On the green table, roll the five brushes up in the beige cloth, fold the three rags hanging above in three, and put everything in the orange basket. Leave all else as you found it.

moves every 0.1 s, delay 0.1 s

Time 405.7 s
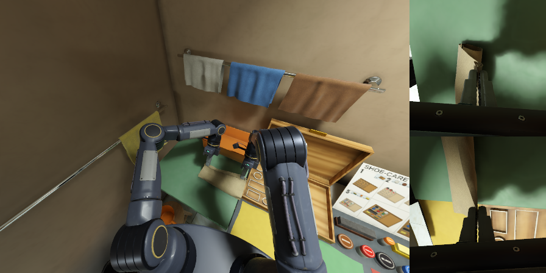C545 R548669339479591465545540579002e542564301 L503672360480591465545541579003e446600346 E515545

R503510503 L502508502
R502509503 L502507502
R501506501 L501504501
hold
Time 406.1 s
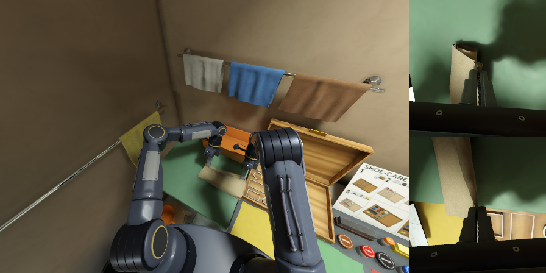C545 R549673341479591465545541579002e543567304 L504675362479591464545541579003e448602346 E515545

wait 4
R500499499
hold
R500498499
hold
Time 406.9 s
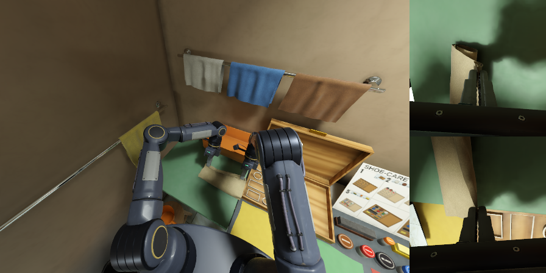C545 R549674341479591465545541579002e543568305 L504675362479591464545541579003e449603347 E515545

R500499499
hold
R501503501 L501502500
R502508504e498511508 L501506501
R503512505 L502509502
